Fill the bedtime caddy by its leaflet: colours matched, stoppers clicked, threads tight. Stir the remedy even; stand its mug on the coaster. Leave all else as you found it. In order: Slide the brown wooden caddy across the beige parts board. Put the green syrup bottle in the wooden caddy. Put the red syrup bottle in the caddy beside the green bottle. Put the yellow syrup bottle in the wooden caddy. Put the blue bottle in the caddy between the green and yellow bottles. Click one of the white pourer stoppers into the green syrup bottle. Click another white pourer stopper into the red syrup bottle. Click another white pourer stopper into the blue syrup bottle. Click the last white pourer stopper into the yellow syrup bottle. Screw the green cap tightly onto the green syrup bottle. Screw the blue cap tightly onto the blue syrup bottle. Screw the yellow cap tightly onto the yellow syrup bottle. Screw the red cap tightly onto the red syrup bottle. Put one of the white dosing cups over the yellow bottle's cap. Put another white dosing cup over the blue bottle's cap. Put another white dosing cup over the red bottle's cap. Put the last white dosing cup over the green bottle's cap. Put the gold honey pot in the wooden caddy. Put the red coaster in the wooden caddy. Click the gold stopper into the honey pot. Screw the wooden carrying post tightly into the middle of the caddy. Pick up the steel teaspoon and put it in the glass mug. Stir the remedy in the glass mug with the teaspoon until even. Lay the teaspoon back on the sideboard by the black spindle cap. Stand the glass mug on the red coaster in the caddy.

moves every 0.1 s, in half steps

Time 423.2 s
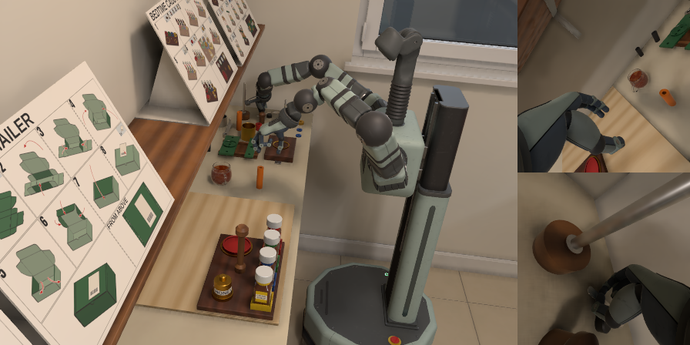C530 R520742791524597506474501596000t515532589i516543590m506537554r491535549e572666741 L521689611500600500599500487046t513490604i520431606m505431605r491466555e584641554

Rt499490502i498513501m499500507r500499505
Rt500491501i499511501r500499505
Ri499506500m500499503
Rt500497500m500500502
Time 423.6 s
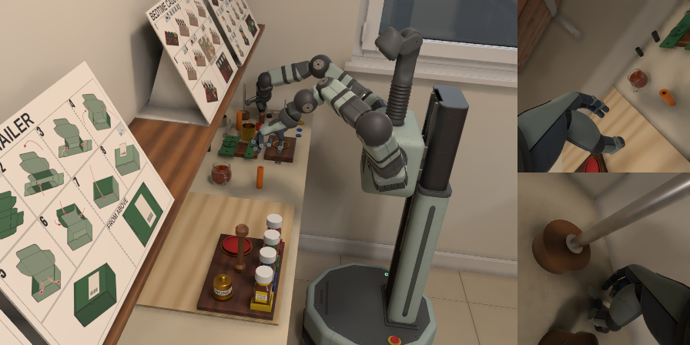C530 R520742791524597506474501596011t514523590i515556591m505537561r492534555e572666742 L521689611500600500599500487046t513490604i520431606m505431605r491466555e584641554

Rr500500501
hold
hold
R501488498
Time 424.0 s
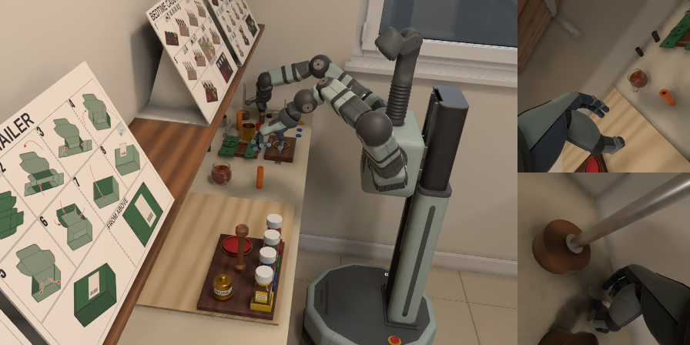C530 R520742791524597506474501596012t514522590i514557591m505537562r492534555e572666741 L521689611500600500599500487046t513490604i520431606m505431605r491466555e584641554

R501478498
R503468499e501494498
R503464499e501494498
R503468499
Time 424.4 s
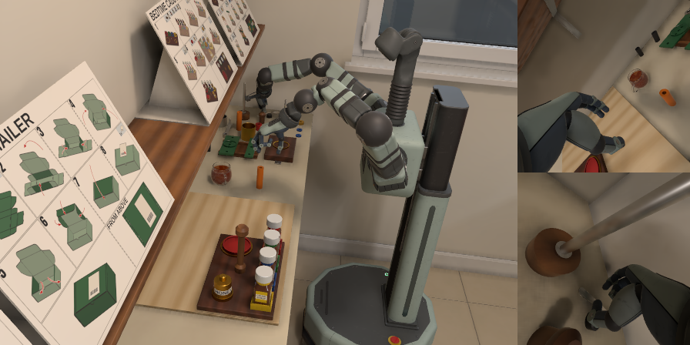C530 R520737791524597506474501596012t514522590i514557591m505537562r492534555e573664741 L521689611500600500599500487046t513490604i520431606m505431605r491466555e584641554

R501476498
hold
R503496499
hold
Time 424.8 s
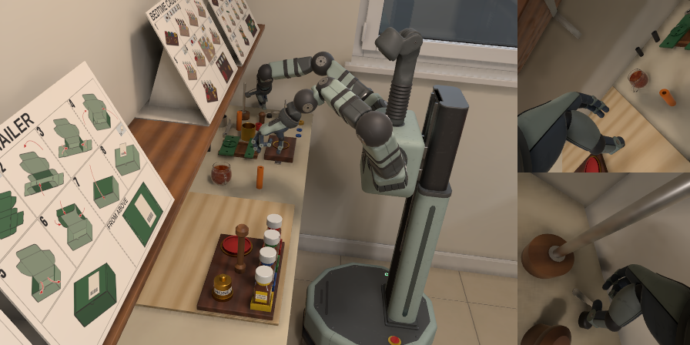C530 R520734791523597506474501596012t514522590i514557591m505537562r492534555e573663741 L521689611500600500599500487046t513490604i520431606m505431605r491466555e584641554

hold
hold
R503488495500498500500 L494506506t500503500i500496500m500497500
R506476490499496502500 L484514516t500507500i500493500m500493500
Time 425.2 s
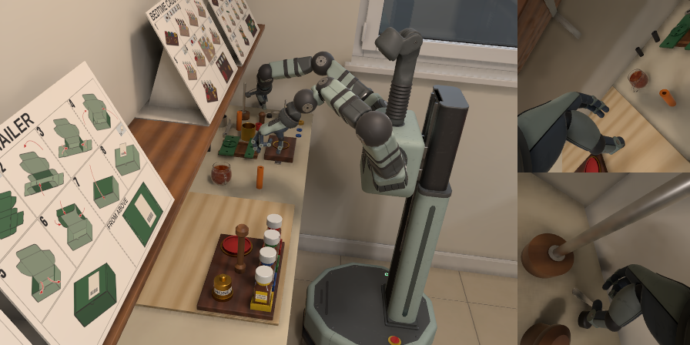C530 R520733790524597506473501596012t514522590i514557591m505537562r492534555e573662741 L520689612500600500599500487047t513491605i520431606m505431605r491466555e583641555

R511462478499492506500 L472524527t500510500i500490500m500490500
R517450468497486510500 L464530537t500511500i500490500m500489500
R523438453493478512500 L461534542t500511500i500489500m500489500
R527432444492474514500 L458534543t500509499m500491500
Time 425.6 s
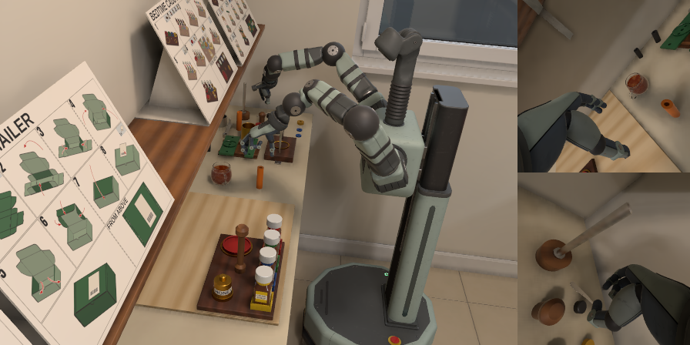C530 R523723784517598505463501593012t514522590i514557591m505537562r492534555e585652744 L512696620500600500599500487074t513504605i520417606m505418605r491466555e576640562

R527432439493472515500 L458534543i500495499
R526436441493472515500 L455536543
R524444449493476512500 L455538543
R519456460494482510500 L455538543
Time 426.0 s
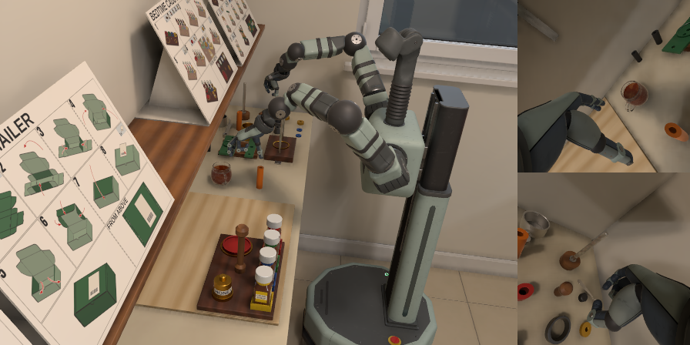C530 R528710771505600502445501583012t514522590i514557591m505537562r492534555e603644748 L502704629500600500599500487080t513509604i520412605m505412605r491466555e567642573

R512470472496488507500 L455536543
R508480484498492503500 L456536542
R505490491 L456536542
R502496497497500501500 L458538543
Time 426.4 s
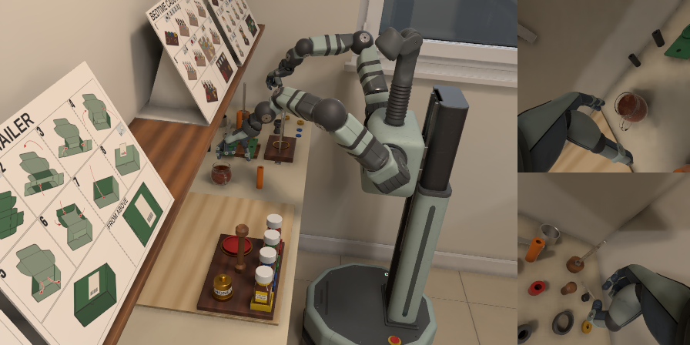C530 R529705768501600501439500580012t514522590i514557591m505537562r492534555e609643749 L493712639500600500599500487080t513509604i520412605m505412605r491466555e558646584

R501498498 L460536539
R501498498500500500500 L464530537
L473522526
L485514514
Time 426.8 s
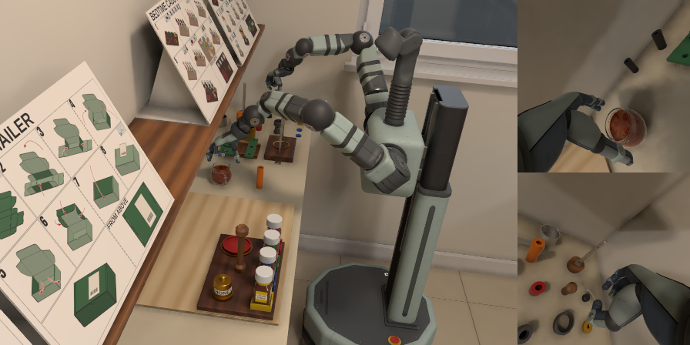C530 R529705768501600500440501580012t514522590i514557591m505537562r492534555e609643749 L484719648501600500599500487080t513509604i520412605m505412605r491466555e552652595

R504498498 L494506506
hold
hold
hold
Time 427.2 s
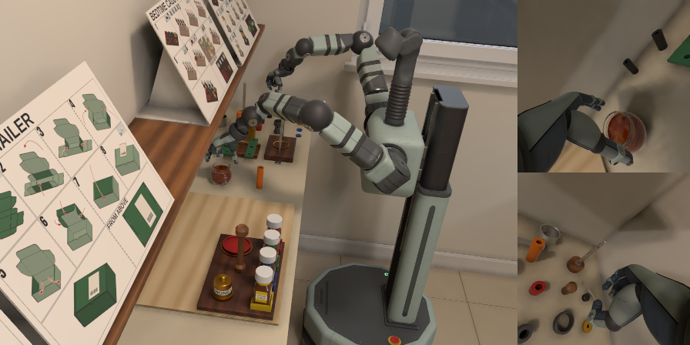C530 R529705768501600500440501580012t514522590i514557591m505537562r492534555e609643749 L484720649500600500599500487080t513509604i520412605m505412605r491466555e552652595

hold
hold
L502498497
L501498494
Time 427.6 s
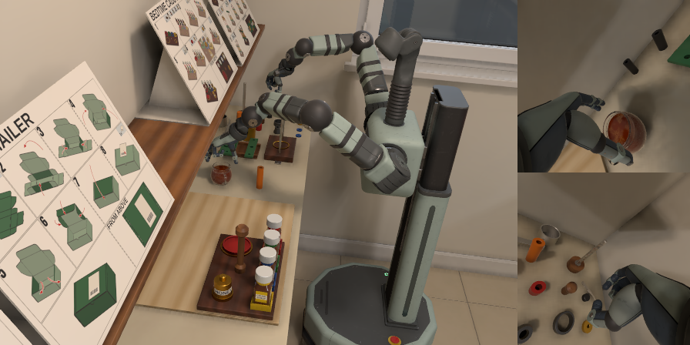C530 R529705768501600500440501580012t514522590i514557591m505537562r492534555e609643749 L484720649500600500599500487080t513509604i520412605m505412605r491466555e552652595

hold
L500498496
hold
hold
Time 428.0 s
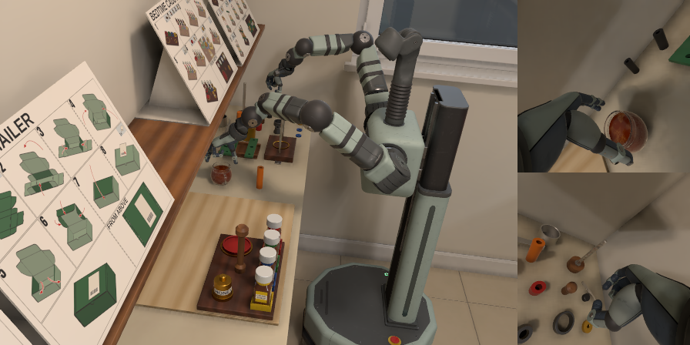C530 R529705768501600500440501580012t514522590i514557591m505537562r492534555e609643749 L483720648500600500599500487080t513509604i520412605m505412605r491466555e552652595

L502506497
L502514497t500495501i500504501m500501500
L502522497t500492501i500507501m500505500
L502526497
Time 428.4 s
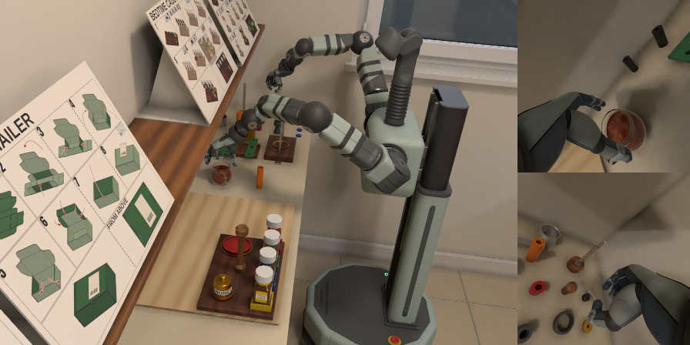C530 R529705768501600500440501580012t514522590i514557591m505537562r492534555e609643749 L483723648500600500599500487077t513505605i520416606m505414605r491466555e551653595

L502524497t500495500i500504500m500505500
L502516497t500496500i500503500m500505500e489514498
Lt500496500i500504500m500505500e492512498
Lt500496500m500505500
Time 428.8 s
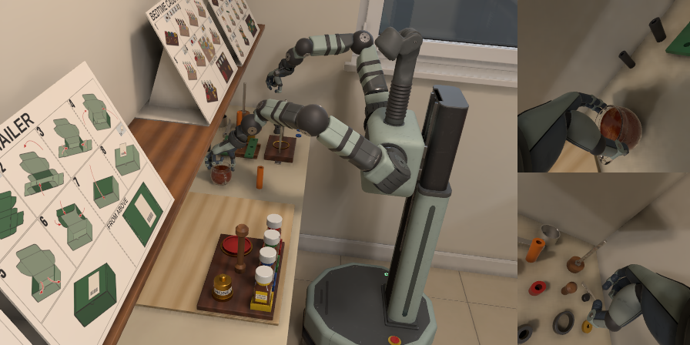C530 R529705768501600500440501580012t514522590i514557591m505537562r492534555e609643749 L483727647500600500599500487065t513499605i520422606m505421605r491466555e550655594

Lt500496500i500503500m500505500
Lt500501500i500503500m500505500
Li500503500m500505500
Lt500499500i500499500m500501500
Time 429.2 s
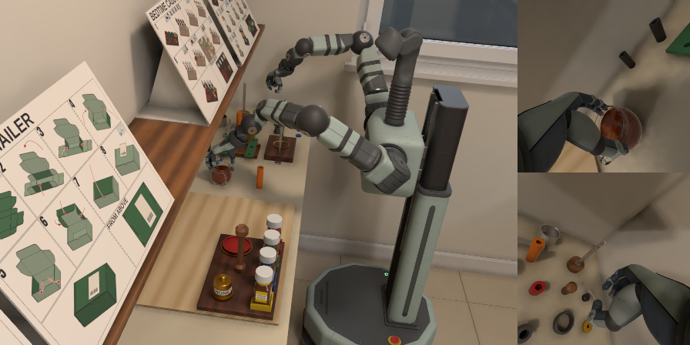C530 R529705768501600500440501580012t514522590i514557591m505537562r492534555e609643749 L483726647500600500599500487061t513499605i520425606m505425605r491466555e550656594

Lt500485500i500503500m500504499r500500499
Lt501472498i499510500m500510499r500500497
Lt502466495i499515500m500515498
hold
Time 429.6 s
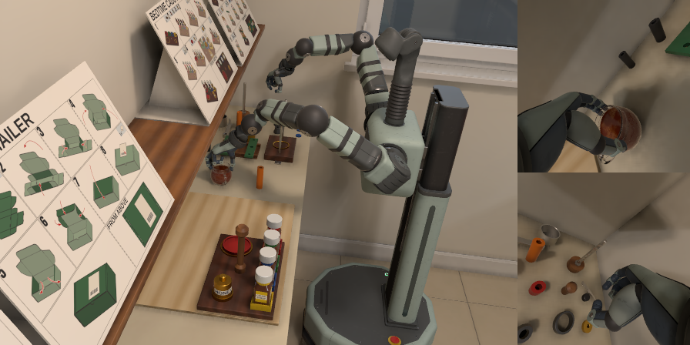C530 R529705768501600500440501580012t514522590i514557591m505537562r492534555e609643749 L484726647500600500599500487057t513495605i520425606m505425605r491466553e550656594

L501500498t502468494i499516499m500517497r500500498
Lr500500498
L502498497r500500498
L503492490r500500498
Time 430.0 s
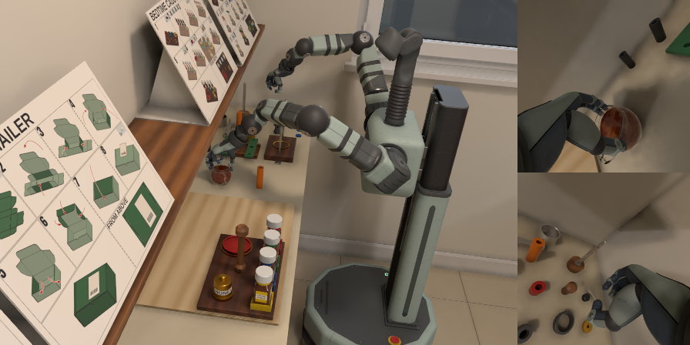C530 R529705768501600500440501580012t514522590i514557591m505537562r492534555e609643749 L483726647500600500599500487057t513495605i520425606m505425605r491466551e550656594

L505486480
L508478467r500499498
L511474455
L514474438
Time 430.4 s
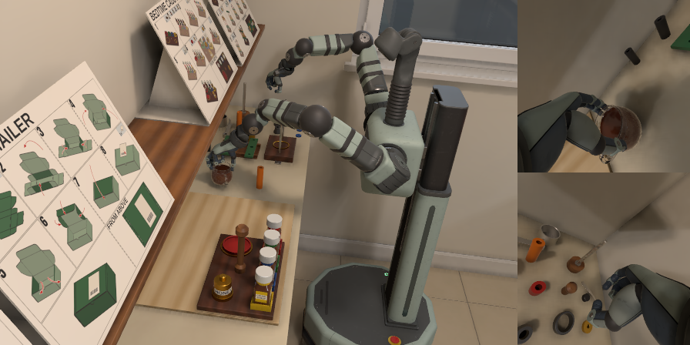C530 R529705768501600500440501580012t514522590i514557591m505537562r492534555e609643749 L485723641500600500599500487057t513495605i520425606m505425605r491465548e552653588

L515476425r500499498
L514482418
L516486414
L516486414
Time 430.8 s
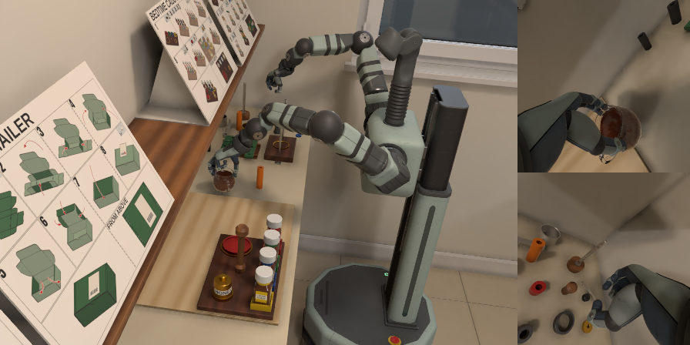C530 R529705767501600500440501580012t514522590i514557591m505537562r492534555e609643749 L487719624500600500599500487057t513495605i520425606m505425605r491464547e558651573

L518486415
L518488415e528512433
L517488417
L515488416
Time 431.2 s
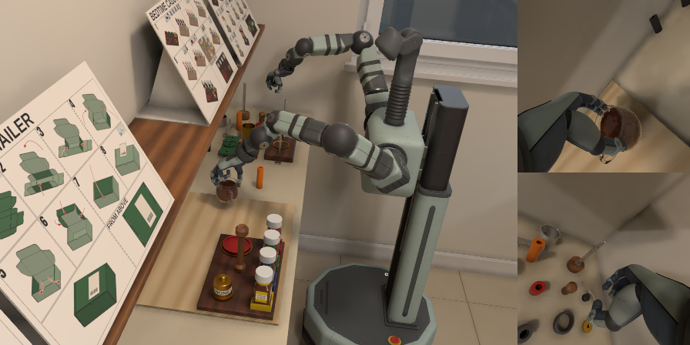C530 R529705767501600500440501580012t514522590i514557591m505537562r492534555e609643750 L490717605500600500599500487057t513495605i520425606m505425605r491464547e565653557

L515488416
L517488417
L518488415
L517490417
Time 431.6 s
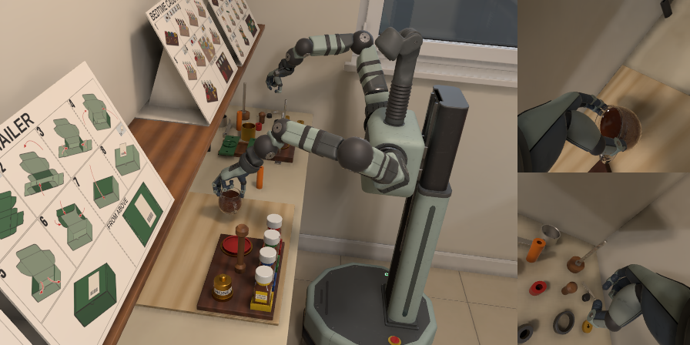C530 R529705767501600500440501580012t514522590i514557591m505537562r492534555e609643749 L494715587500600500599500487057t513495605i520425606m505425605r491464547e574656545

L517490417
L517490417
L517490417e532532463
L517494417
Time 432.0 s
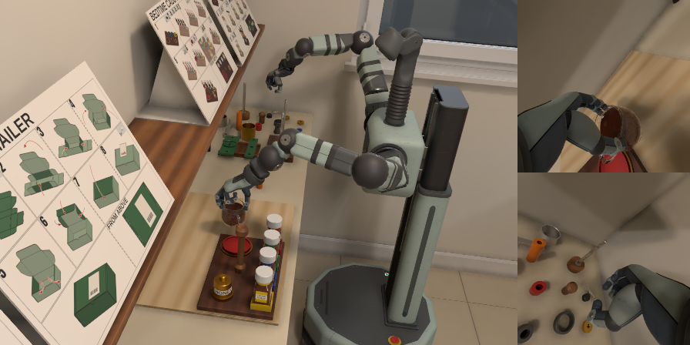C530 R529705767501600500440501580012t514522590i514557591m505537562r492534555e609643749 L497714568500600500599500487057t513495605i520425606m505425605r491464547e582663536

L516496419
L515500425e520538475
L513502436e512538479
L511502455498498499500
